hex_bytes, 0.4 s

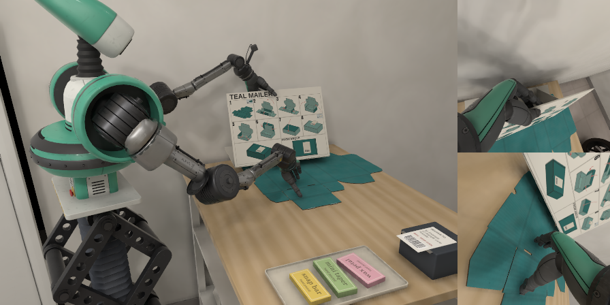R 212 610 1246, 41 91 6, -7 -3 100, 96, tips 12 -8 124, 21 107 124, 4 106 126, -13 107 121, -28 104 102. L 170 324 1552, 80 56 -23, 12 -51 -85, 0, tips 15 -38 124, 27 -49 125, 5 -50 122, -12 -50 121, -28 -49 109. Base. Camera 624, -2 35 94, 100 5 0

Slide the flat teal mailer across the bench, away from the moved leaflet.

9D55F771E80C8727EF01581E7D67EF800800800800800800800800800800800800800800800800800800FFF8167FD7F780E7EA8087FC7F38147FF7FF8018118087FA800800800
